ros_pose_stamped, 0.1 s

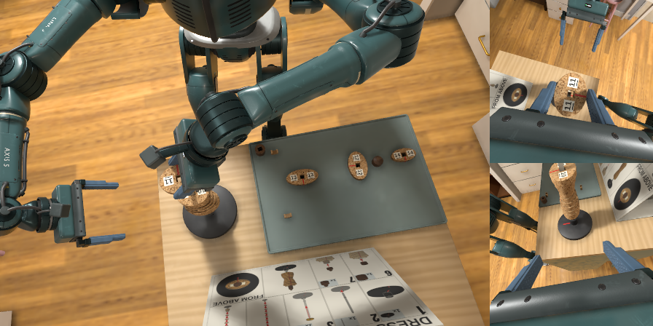R 563 -209 185, -21 67 -71, 96 30 0, 110. L 524 -29 324, 14 -53 -84, -97 -26 0, 56. Base. Camera 694 152 900, -33 -10 -94, -4 100 -9
right_pose: {position: {x: 0.5634, y: -0.2089, z: 0.1849}, orientation: {x: -0.549, y: -0.744, z: -0.224, w: 0.308}}
right_gripper: {position: 0.1100}
left_pose: {position: {x: 0.5239, y: -0.0293, z: 0.3239}, orientation: {x: 0.761, y: -0.582, z: 0.226, w: 0.175}}
left_gripper: {position: 0.0557}
base: {forward: 0.0000, left: 0.0000, turn_left: 0.000}

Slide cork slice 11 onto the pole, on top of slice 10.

left_pose: {position: {x: 0.5239, y: -0.0293, z: 0.3179}, orientation: {x: 0.761, y: -0.583, z: 0.226, w: 0.174}}
left_gripper: {position: 0.0498}
base: {forward: 0.0000, left: 0.0001, turn_left: 0.000}
